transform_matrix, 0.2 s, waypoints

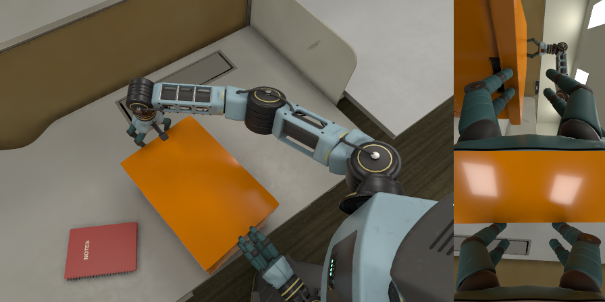R 635 -389 171, 14 -11 -98, 62 78 0, 70, tips 18 -43 131, 19 43 131, -19 43 131, -19 -43 131. L 291 -113 191, 78 -63 0, 1 1 100, 50, tips 18 33 131, 19 -33 131, -19 -33 131, -19 32 131. Camera 310 71 995, 9 -47 -88, -98 -18 0
right matrix: -0.771 0.621 0.138 0.635 0.612 0.784 -0.106 -0.389 -0.174 0.002 -0.985 0.171; gripper: 0.070; thumb: 0.018 -0.043 0.131; index: 0.019 0.043 0.131; middle: -0.019 0.043 0.131; ring: -0.019 -0.043 0.131
left matrix: 0.628 0.010 0.779 0.291 0.779 0.005 -0.628 -0.113 -0.010 1.000 -0.005 0.191; gripper: 0.050; thumb: 0.018 0.033 0.131; index: 0.019 -0.033 0.131; middle: -0.019 -0.033 0.131; ring: -0.019 0.032 0.131

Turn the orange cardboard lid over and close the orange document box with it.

right matrix: -0.744 0.655 0.132 0.631 0.646 0.755 -0.111 -0.417 -0.172 0.002 -0.985 0.171; thumb: 0.019 -0.043 0.131; index: 0.019 0.042 0.131
left matrix: 0.668 0.003 0.744 0.303 0.744 0.007 -0.668 -0.127 -0.007 1.000 0.003 0.192; gripper: 0.049; index: 0.019 -0.032 0.131; ring: -0.019 0.033 0.131
